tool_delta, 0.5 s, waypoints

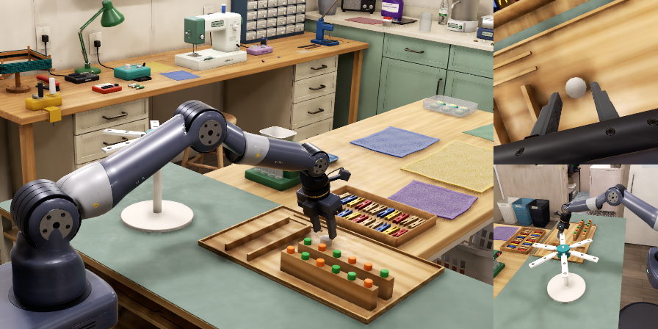R 232 820 1740, 24 94 24, 69 1 -72, 43. Base. Camera 869, 1 35 94, 100 -4 0

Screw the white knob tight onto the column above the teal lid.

R500500527500500500460 B500500500
